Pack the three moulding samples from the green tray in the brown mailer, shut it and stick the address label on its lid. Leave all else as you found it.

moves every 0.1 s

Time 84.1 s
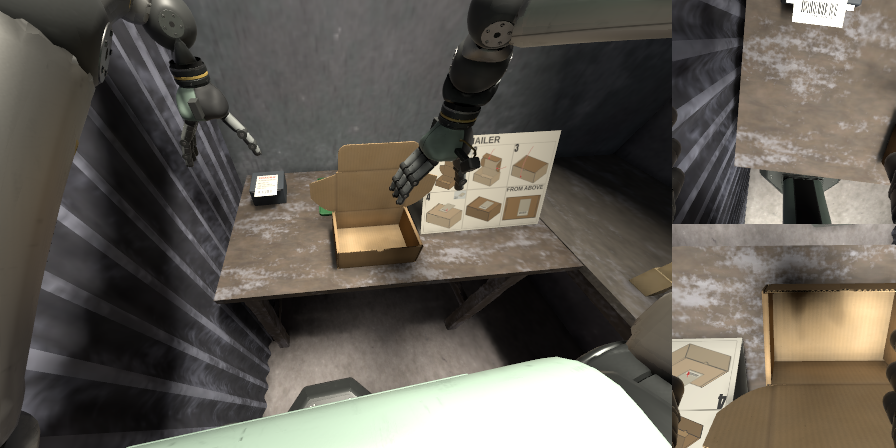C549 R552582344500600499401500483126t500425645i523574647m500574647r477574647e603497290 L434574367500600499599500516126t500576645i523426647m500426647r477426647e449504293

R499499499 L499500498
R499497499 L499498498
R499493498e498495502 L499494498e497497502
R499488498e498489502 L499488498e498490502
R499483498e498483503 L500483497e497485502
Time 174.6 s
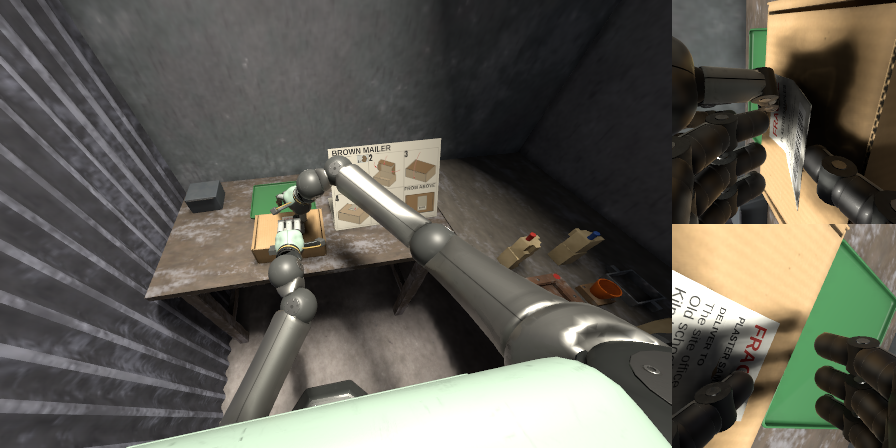C549 R461640385460582542444442559039t500471645i523528646m500528647r477527647e552598315 L466638359488546588507589454023t500521646i523482646m500481647r477481646e452639230

L502497481504500501500t500497499m500501500
L503496476505500501500t500500498i500497500m500497500r500497500
Rt500488502 L504495474506500501500t500504498i500493500m500494500r500493500
Rt500489502 L504496477506500501500t500508498i500491500m500491500r500491500
L503498483505500500500t500510498
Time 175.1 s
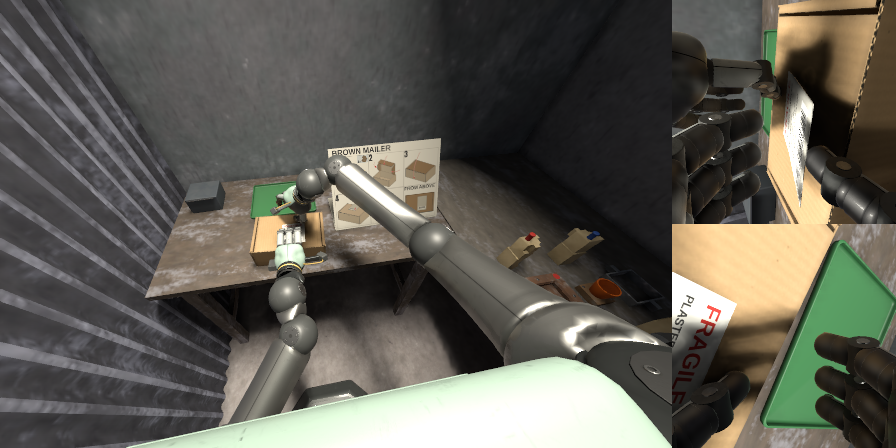C549 R461640385460582542444442560041t500469645i523528646m500528647r477527647e552598316 L468636348487537592505593464030t500524645i523476646m500476647r477476647e448640219

Rt500490502 L501500491503500500500t500509499
L500500497t500507499
Rt500491502
hold
Rt500491502 Lt500501500
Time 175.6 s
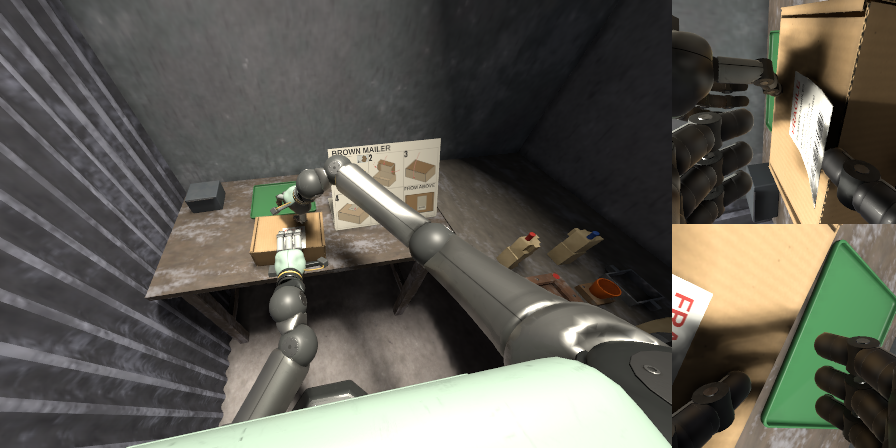C549 R461640385460582541444443560040t500470645i523528646m500528647r477527647e552598316 L468636346487534593505594466044t500534644i523472646m500472647r477472647e447640216

Rt500492502 Lt500499501
Lt500498501
L499500501t500497501
Rt500492502 Lt500497501
L499500501
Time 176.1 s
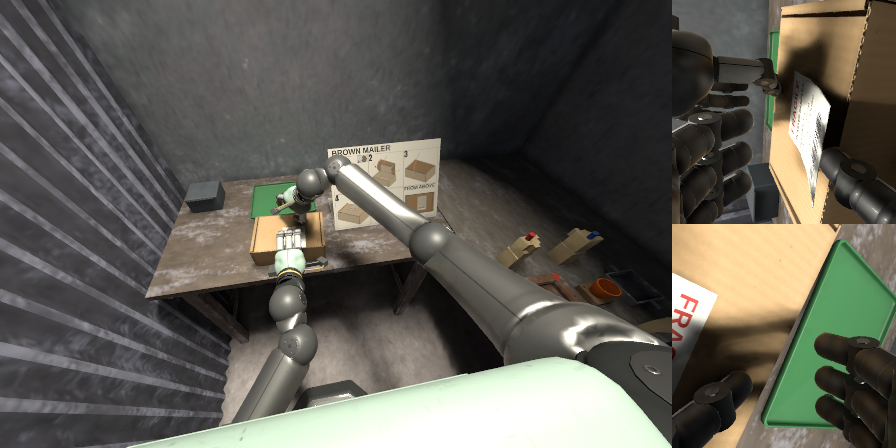C549 R461640385460582541444443560040t500470645i523528646m500528647r477527647e552598316 L468636346487534593505594466042t500532645i523472646m500472647r477472647e447640216

Rt500493501 Lt500498500
L500500500t500498500
hold
L500500500
L499501503t500499500
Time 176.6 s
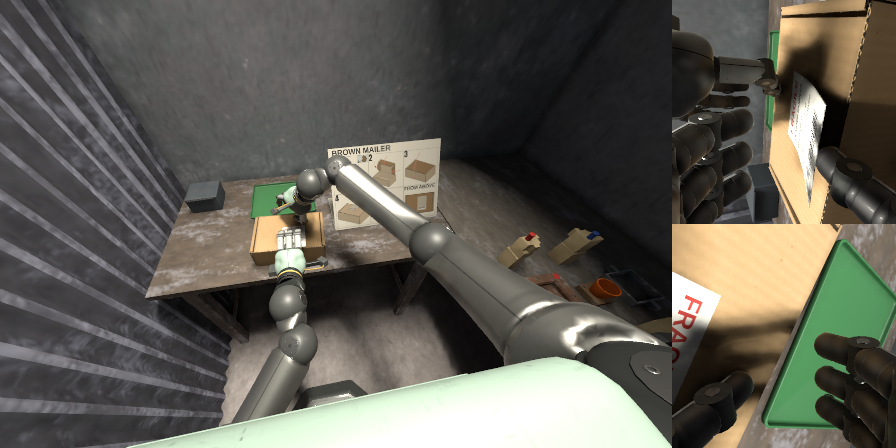C549 R461640385460582541444443560039t500471644i523528646m500528647r477527647e552598316 L468636347487534593505594466040t500529645i523472646m500472647r477472647e447640216

L498501505
Rt500493502 L497501505
L498501504i500502500m500503500r500502500
Rt500493503 L499502502i500506500m500506500r500506500
L500502500i500509500m500510500r500509500
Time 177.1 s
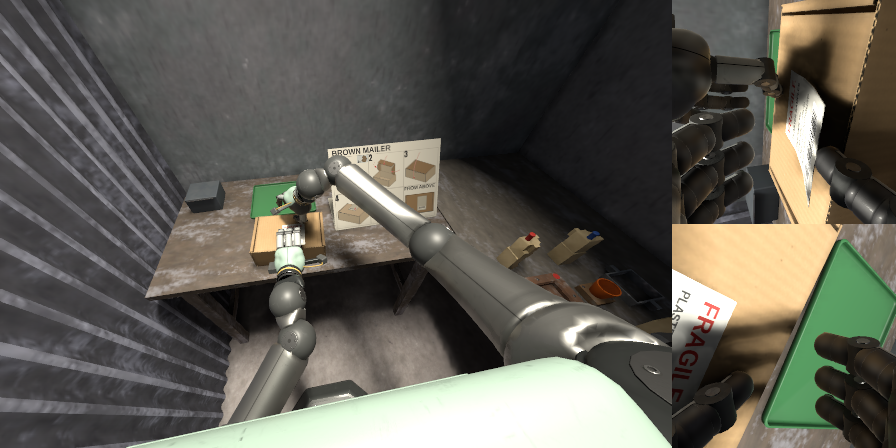C549 R461640385460582541444443560039t500471644i523528646m500528647r477527647e552598316 L467637349487534593505594466037t500529645i523474646m500474647r477474647e447640218

R500506500 L499503499i500511500m500511500r500511500
L499503499t500497500i500499500m500500499r500499500
Rt500492502 L500503499t500494498i500497499m500498499r500497499
L500502499
L500502499t500492499i500502500m500502500r500502500
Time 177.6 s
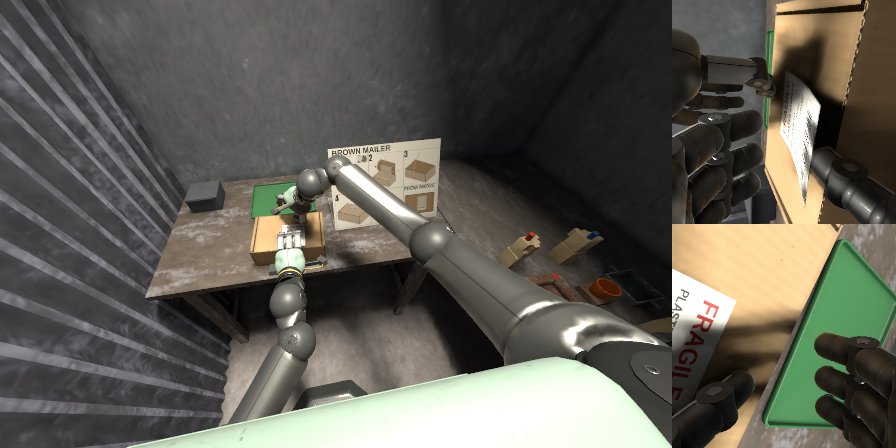C549 R461640385460582541444443560038t500471645i523528646m500528647r477527647e552598316 L467639348487534593505594466029t500525644i523478646m500479646r477478646e446640217

L500503499i500503500r500503500
L500504499
L499504498t500497500r500502500
L499504498t500497500i500502500m500502500r500502500
L500504498i500502500r500502500
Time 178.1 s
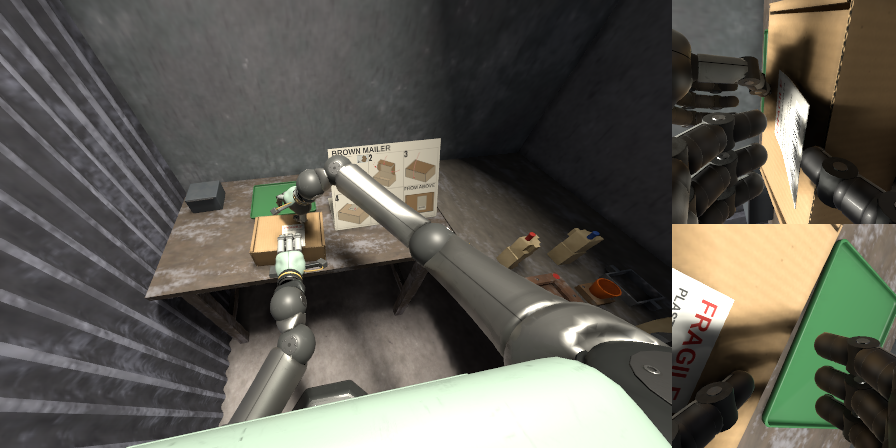C549 R461640385460582541444443560038t500471645i523528646m500528647r477527647e552598316 L467641348487534593505594466019t500519644i523480646m500482646r477481646e445640216

Li500502500m500502500r500502500
Lt500498500i500502500m500502500r500503500
L499500500i500502500r500502500
Rt500491502 Lm500502500r500502500
Lt500499500
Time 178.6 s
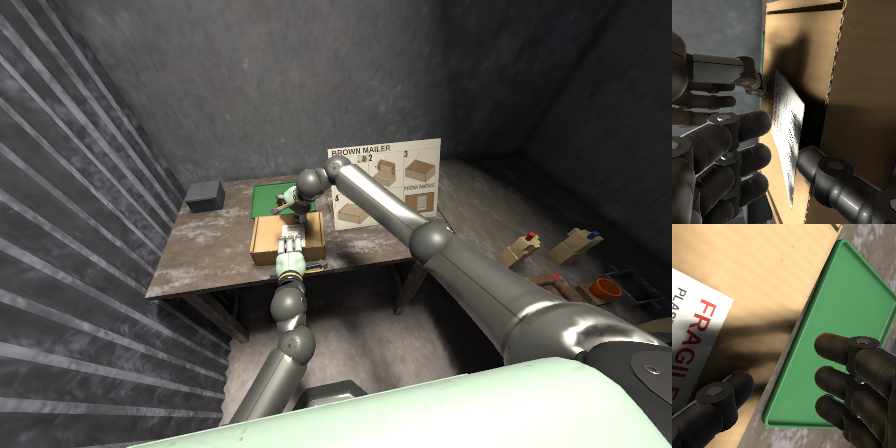C549 R461640385460582541444443560038t500471645i523528646m500528647r477527647e552598316 L467641348487534593505594466015t500517644i523483646m500484646r477484646e445640216

Lt500498500i500502500m500502500r500502500
Rt500491501 Li500502500
Lt500498500i500502500m500502500
Lt500498500i500502500r500502500
Li500502500m500502500
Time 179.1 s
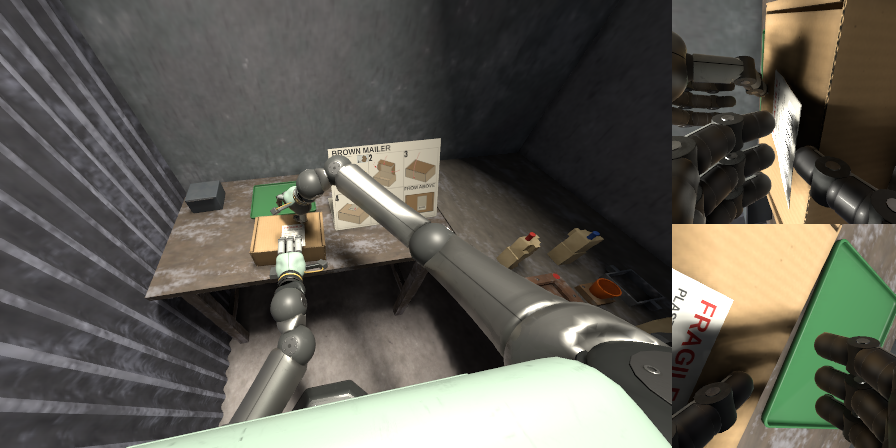C549 R461640385460582541444443560039t500471644i523528646m500528647r477527647e552598316 L467641348487534593505594466010t500515644i523485646m500487646r477486646e445640216

Lt500498500i500502500r500502500
Rt500492502 Li500502500m500502500
Lt500498500r500502500
Li500502500m500502500
Lt500498500r500502500
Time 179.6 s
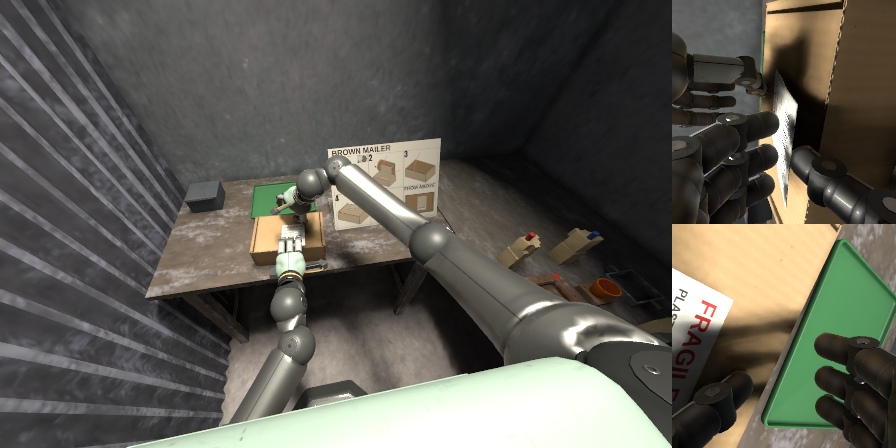C549 R461640385460582541444443560039t500471644i523528646m500528647r477527647e552598316 L467641347487534593505594466006t500513644i523488646m500489646r477488646e445640216

Li500502500m500502500
Rt500492503 Lt500498500r500502500
Li500502500m500502500
Lt500498500r500502500
Lt500498500i500502500m500502500
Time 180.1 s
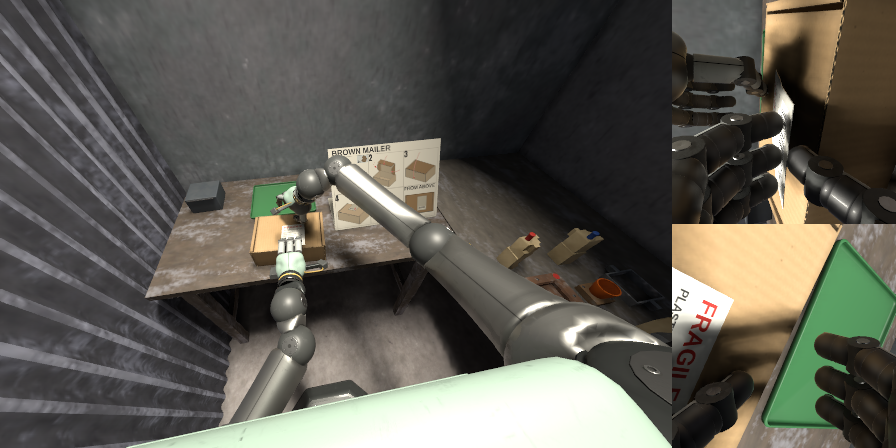C549 R461640385460582541444443560039t500471645i523528646m500528647r477527647e552598316 L467641348487534593505594466001t500510644i523490646m500491646r477490646e445640216

Lr500502500
Lt500498499m500502499
Lt500498499i500502499r500502499
Rt500492502 Lt500498499
Li500501500
